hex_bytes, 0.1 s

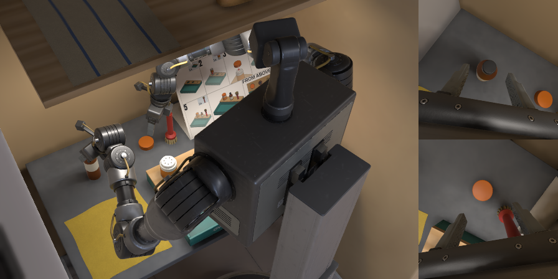R -178 1367 1209, -20 98 5, 29 1 96, 82. L -375 1337 1057, -45 81 38, 64 0 77, 66. Base. Camera 2306, 1 77 64, 100 -1 0

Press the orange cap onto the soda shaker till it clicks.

8087E08FA7F08067E741280080080080080080065B800800800
